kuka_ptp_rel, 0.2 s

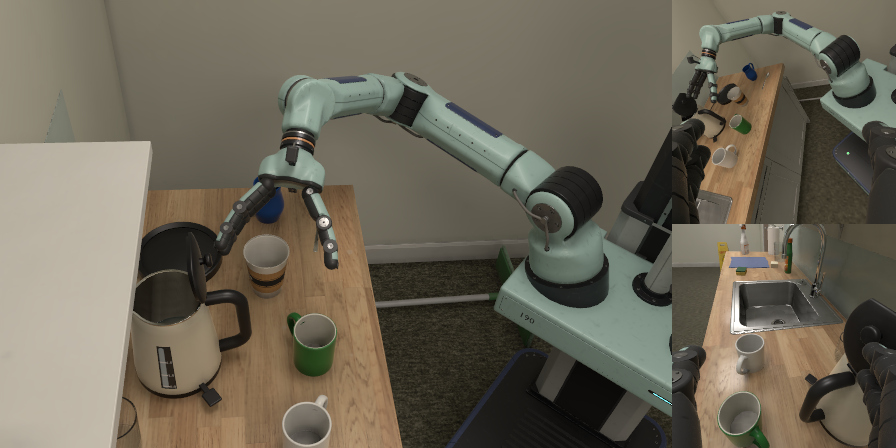R joints -84 -65 -63 97 -70 66 43, 592 -516 272, 78 45 -44, 50 -86 0, 152, tips 0 -92 177, 15 90 178, -15 90 178. L joints -19 2 -4 86 -7 119 -63, 394 71 481, -21 -76 -61, -79 50 -35, 152, tips 0 92 177, 15 -91 178, -15 -91 178. Torso joints 494. Camera 1157 -2 1099, -58 -41 -71, -62 78 6

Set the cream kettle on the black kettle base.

R: PTP_REL {A1 -1.30, A2 0.05, A3 -1.19, A4 -2.30, A5 -0.10, A6 0.10, A7 -1.18}
